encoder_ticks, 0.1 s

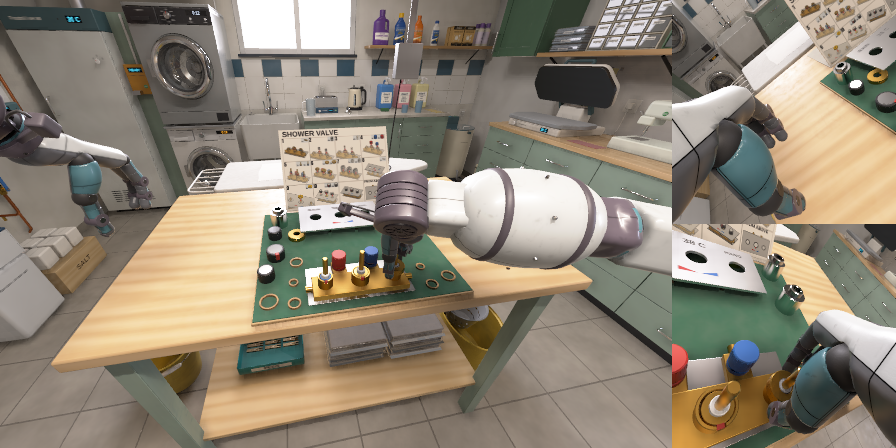R joints 113 55 -83 127 51 -106 107, 658 -231 74, 1 1 -100, 76 -66 0, 27, tips 22 27 153, 22 92 155, 8 56 79. L joints 97 61 -41 113 69 -89 32, 722 319 235, 1 -1 -100, -98 18 -1, 75, tips 21 -11 154, 30 -105 155, 6 -106 154. Torso joints 390. Base. Head -10 33. Camera 239 -15 481, 83 -14 -55, -17 -99 0
3328,2670,1106,3495,2630,843,3266,27,22,27,153,22,92,155,8,56,79,3151,2737,1585,3333,2828,1035,2407,75,21,-11,154,30,-105,155,6,-106,154,390,0,0,2048,1935,2424

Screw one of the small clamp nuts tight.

3324,2754,1113,3522,2623,1061,2981,32,22,22,153,22,95,155,8,56,82,3150,2736,1585,3332,2828,1035,2407,75,22,-10,154,30,-106,155,6,-106,154,390,0,0,2048,1935,2425
